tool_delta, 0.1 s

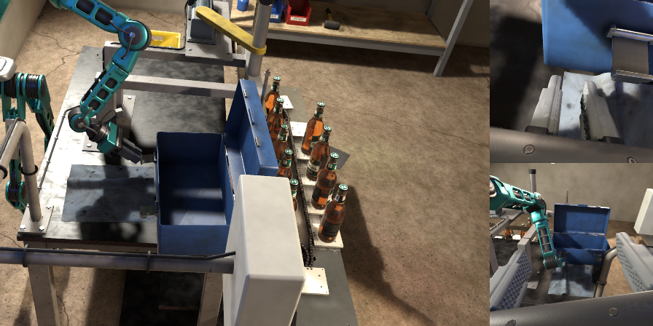R -752 650 1176, 99 7 13, 15 -26 -95, 94. L -183 1120 1321, 79 61 9, 11 0 -99, 24. Camera 1177, 9 64 76, 99 -14 0

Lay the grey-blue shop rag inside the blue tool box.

R500500500500500500500 L501499511500499500500
